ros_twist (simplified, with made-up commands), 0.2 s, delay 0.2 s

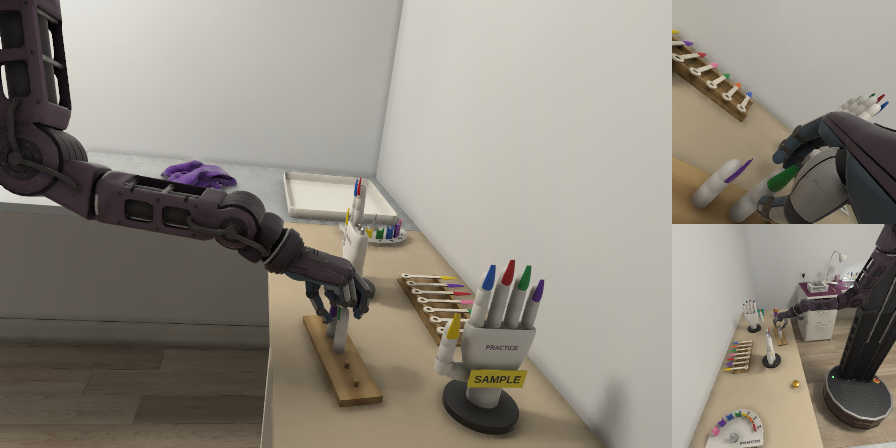R 33 -636 76, 4 -36 -93, 11 -93 36, 31, tips 13 18 104, 20 61 105, 6 61 105, -8 34 56, -18 33 50. Base. Camera -592 -642 424, 94 5 -33, 9 -99 12

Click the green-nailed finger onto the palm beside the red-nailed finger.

twist: {linear: {x: 0.000, y: 0.000, z: 0.000}, angular: {x: 0.00, y: 0.00, z: 0.00}}
gripper: {position: 0.016}
thumb: {thumb_x: 0.000, thumb_y: 0.015, thumb_z: 0.000}
index: {index_x: 0.000, index_y: -0.017, index_z: 0.000}
middle: {middle_x: 0.000, middle_y: -0.017, middle_z: 0.000}
ring: {ring_x: 0.000, ring_y: 0.000, ring_z: 0.000}
little: {little_x: 0.000, little_y: 0.000, little_z: 0.000}
cmd_vel: {linear: {x: 0.000, y: 0.000}, angular: {z: 0.00}}
